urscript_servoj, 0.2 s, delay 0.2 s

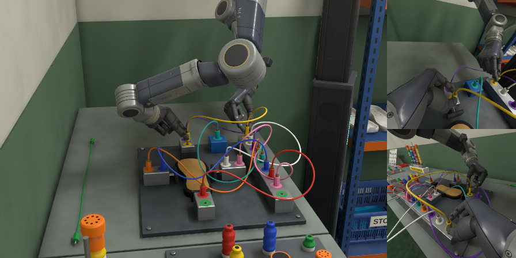R joints 6 44 -137 91 -41 -28 143, 106 165 82, -48 46 -75, 64 77 7, 1, tips 12 36 123, 16 60 126, 7 45 62, -10 43 55, -23 42 51. L joints 92 41 -98 65 91 -94 -65, 255 283 84, -61 -33 -72, -51 86 3, 2, tips 12 -34 124, 17 -57 126, 6 -45 63, -10 -43 56, -22 -42 51. Torso joints 760. Base. Camera -232 1395 593, 35 -86 -38, -92 -38 0
servoj([0.0960, 0.7618, -2.3924, 1.5846, -0.7074, -0.4937, 2.5029]) # right
rq_move(251) # right
set_thumb([0.012, 0.036, 0.123]) # right
set_index([0.016, 0.060, 0.126]) # right
set_middle([0.007, 0.045, 0.062]) # right
set_ring([-0.010, 0.043, 0.055]) # right
set_little([-0.023, 0.042, 0.051]) # right
servoj([1.6026, 0.7116, -1.7189, 1.1412, 1.5959, -1.6465, -1.1270]) # left
rq_move(249) # left
set_thumb([0.012, -0.034, 0.124]) # left
set_index([0.017, -0.057, 0.126]) # left
set_middle([0.006, -0.045, 0.063]) # left
set_ring([-0.010, -0.043, 0.056]) # left
set_little([-0.022, -0.042, 0.051]) # left
set_torso([0.760])
set_base([0.000, 0.000, 0.0000])

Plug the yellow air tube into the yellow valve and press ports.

servoj([0.0997, 0.7499, -2.3911, 1.5682, -0.7208, -0.4840, 2.5083]) # right
rq_move(255) # right
set_thumb([0.013, 0.045, 0.121]) # right
set_index([0.017, 0.051, 0.123]) # right
set_little([-0.022, 0.042, 0.051]) # right
servoj([1.5942, 0.7065, -1.7163, 1.1217, 1.5932, -1.6421, -1.1414]) # left
rq_move(255) # left
set_thumb([0.016, -0.044, 0.121]) # left
set_index([0.018, -0.047, 0.123]) # left
set_base([0.000, 0.000, 0.0001])
